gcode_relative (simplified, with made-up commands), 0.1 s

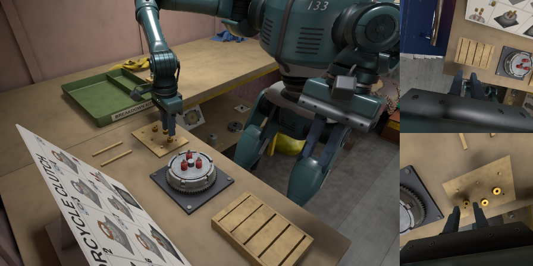R 421 -177 56, 1 -1 -100, -16 -99 1, 30. L 405 258 218, 26 0 -97, 1 -100 0, 18. Base. Camera 784 379 515, -54 -61 -58, -74 67 -1

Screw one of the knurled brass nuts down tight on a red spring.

T1 G91 G1 X0.1 Y-0.1 Z-9.3
